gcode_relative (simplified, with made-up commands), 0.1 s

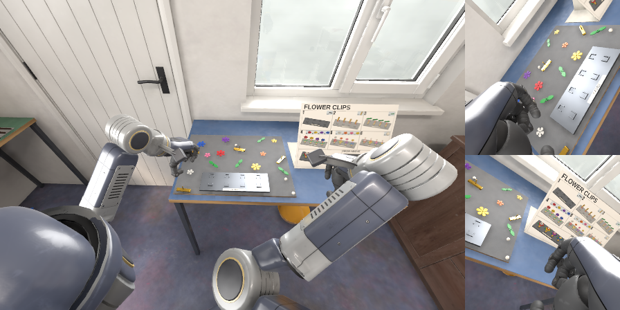R 456 -95 279, 0 1 -100, 99 11 0, 25, tips 16 18 107, 17 73 108, 6 44 74, -10 40 66, -21 39 60. L 423 310 224, 0 0 -100, -99 15 0, 24, tips 16 -18 107, 17 -72 108, 6 -43 74, -10 -40 66, -21 -39 60. Base. Head 21 44. Camera 109 32 668, 66 26 -70, 36 -93 0

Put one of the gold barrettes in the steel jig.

T1 G91 G1 X-6.4 Y-15.5 Z-15.1 A0.2 B0.0 C0.8 S16.0
T1 M100 (thumb) 0.1 -1.3 0.2
T1 M100 (index) 0.0 -1.1 0.1
T2 G91 G1 X-4.0 Y-15.4 Z-15.6 A0.0 B0.1 C-1.3 S15.2
T2 M100 (thumb) -0.1 1.5 0.4
T2 M100 (index) 0.8 2.1 -0.2
